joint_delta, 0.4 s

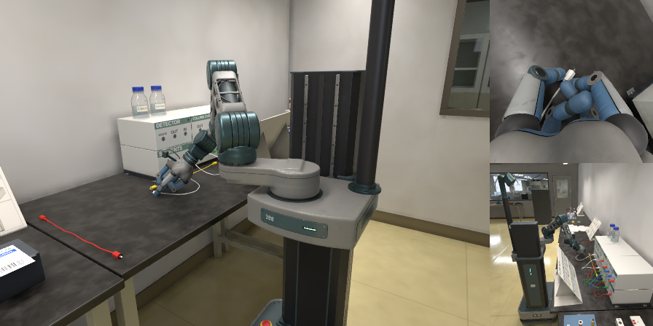R joints 72 61 47 118 -45 9 35, 63 -558 810, 50 -50 -71, -84 -46 -27, 0, tips 0 -27 160, 4 0 151, 0 -13 138, 23 0 98. Torso joints 576. Base. Camera 811 331 1250, -80 -53 -29, -55 84 -2

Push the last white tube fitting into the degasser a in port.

R498499503498507495499500t500531484i486500489m500507506r500500500 B500500500
